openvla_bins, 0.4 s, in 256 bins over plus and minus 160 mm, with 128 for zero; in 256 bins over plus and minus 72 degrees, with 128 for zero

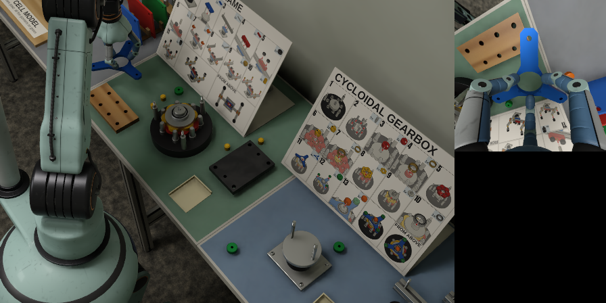R -302 -263 1628, 0 59 81, 26 -78 57, 43, tips 0 -28 146, 25 15 145, -26 15 146. Base. Camera 1265, 0 -59 -81

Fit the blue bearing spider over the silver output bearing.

178 159 81 128 145 150 49 128 128 128 128 128 128 128 128 128 128 128 128
